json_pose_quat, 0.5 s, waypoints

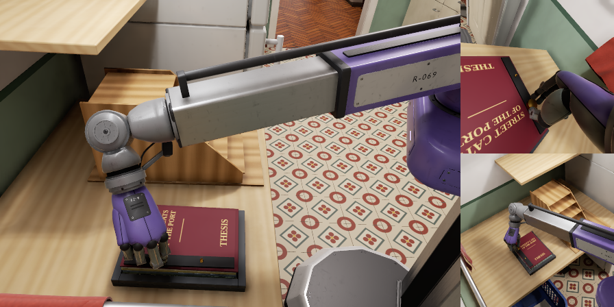R 530 496 65, 0 -1 -100, -80 61 0, 14, tips 14 33 121, 24 63 122, 6 61 122, -9 31 76, -17 31 67. Base. Camera 288 774 576, 29 -73 -62, -92 -40 4
{"arm": {"position": [0.530, 0.496, 0.065], "rotation": [0.002, 0.444, -0.896, 0.002], "gripper": 0.014, "thumb": [0.014, 0.033, 0.121], "index": [0.024, 0.063, 0.122], "middle": [0.006, 0.061, 0.122], "ring": [-0.009, 0.031, 0.076], "little": [-0.017, 0.031, 0.067]}, "base": [0.000, 0.000, 0.000]}

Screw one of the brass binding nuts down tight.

{"arm": {"position": [0.530, 0.495, 0.064], "rotation": [-0.002, 0.034, -0.999, 0.001], "gripper": 0.000, "thumb": [0.017, 0.046, 0.117], "index": [0.022, 0.057, 0.121], "middle": [0.006, 0.055, 0.120], "ring": [-0.008, 0.029, 0.069], "little": [-0.016, 0.030, 0.062]}}
